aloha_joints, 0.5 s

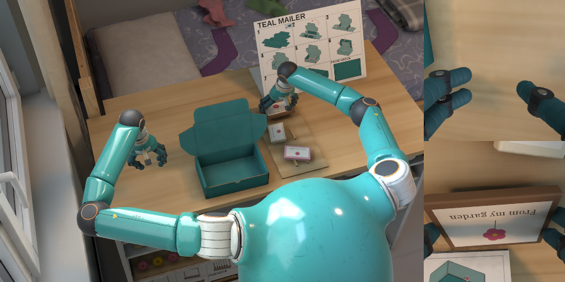R joints 83 38 -58 58 66 -77 -53, 673 -182 843, 25 0 -97, 1 100 0, 102, tips 0 -62 146, 12 60 147, -12 56 147. L joints 60 76 -31 104 89 -93 -52, 481 329 950, 9 -13 -99, 2 99 -13, 43, tips 0 30 145, 12 -29 147, -12 -30 147. Torso joints 454. Base. Camera -652 422 2374, 62 -16 -76, -29 -96 -3
[1.042, 1.331, -0.543, 1.807, 1.554, -1.624, -0.913, 0.34, 0.000, 0.030, 0.145, 0.012, -0.029, 0.147, -0.012, -0.030, 0.147, 1.456, 0.662, -1.020, 1.017, 1.145, -1.338, -0.933, 0.81, 0.000, -0.062, 0.146, 0.012, 0.060, 0.147, -0.012, 0.056, 0.147, 0.454, 0.000, 0.000, 0.000]

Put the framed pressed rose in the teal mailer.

[1.041, 1.331, -0.543, 1.809, 1.554, -1.624, -0.911, 0.34, 0.000, 0.030, 0.145, 0.012, -0.030, 0.147, -0.012, -0.029, 0.147, 1.468, 0.853, -0.971, 1.341, 1.302, -1.587, -0.800, 0.68, 0.000, -0.044, 0.147, 0.012, 0.043, 0.148, -0.012, 0.045, 0.148, 0.454, 0.000, 0.000, 0.000]
